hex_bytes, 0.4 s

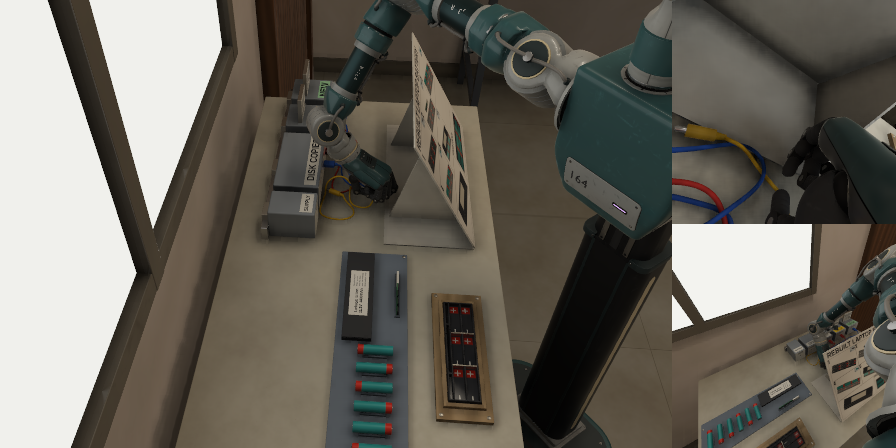R 89 998 1069, 1 100 0, 98 -1 -22, 6, tips 18 32 106, 18 62 108, 6 43 75, -10 40 66, -21 39 59. Base. Camera 1012, 0 71 70, 100 -1 0

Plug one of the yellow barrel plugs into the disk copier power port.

8228108787FE80083CF0D800800800800800800800800800800800800800800800800800800
